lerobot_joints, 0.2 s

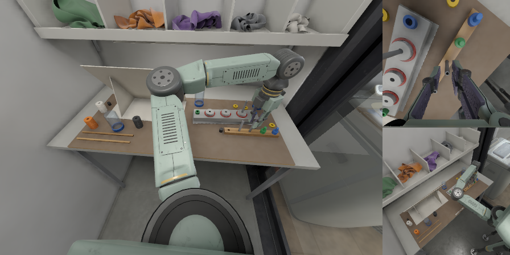R joints -23 106 81 102 73 95 -20, 650 -242 896, 0 0 -100, -86 -50 0, 24. Torso joints 578. Base. Head 5 49. Camera 234 6 1304, 66 5 -75, 8 -100 0
{"j1.pos": -23.4, "j2.pos": 105.7, "j3.pos": 81.1, "j4.pos": 101.6, "j5.pos": 72.7, "j6.pos": 95.2, "j7.pos": -20.4, "grip.pos": 20, "t1.pos": 577.6, "forward.pos": 0.0, "left.pos": 0.0, "turn_left.pos": 0.0, "pan.pos": 4.7, "tilt.pos": 48.8}

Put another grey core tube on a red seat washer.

{"j1.pos": -23.5, "j2.pos": 104.2, "j3.pos": 82.3, "j4.pos": 102.7, "j5.pos": 74.3, "j6.pos": 94.0, "j7.pos": -20.8, "grip.pos": 20, "t1.pos": 577.2, "forward.pos": 0.2, "left.pos": 0.2, "turn_left.pos": 0.0, "pan.pos": 4.7, "tilt.pos": 48.8}
